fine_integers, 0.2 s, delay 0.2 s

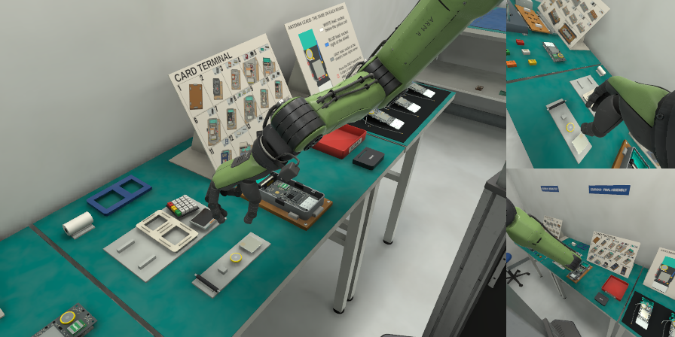R 396 -373 947, 0 1 -100, 66 -75 0, 34, tips 15 22 124, 23 71 126, 6 71 126, -10 40 66. Base. Camera 713 89 1443, -51 -65 -57, -79 61 0
39593,-37263,94721,-29349,-11049,-57,3356,1498,2226,12432,2343,7075,12569,589,7090,12564,-986,4029,6594,0,0,0

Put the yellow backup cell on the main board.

39586,-37285,93430,-29388,-11042,-56,3411,1510,2200,12456,2342,7096,12572,587,7110,12570,-988,4029,6605,23,0,0
